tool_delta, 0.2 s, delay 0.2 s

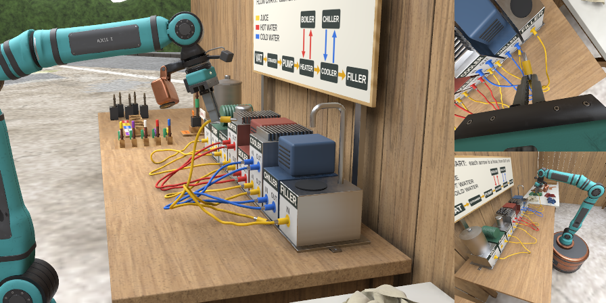R -33 231 1291, 30 95 -7, -22 0 -98, 8. Base. Camera 536, 0 24 97, 100 1 0

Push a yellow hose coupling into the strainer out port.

R428417487503500490493 B500500500
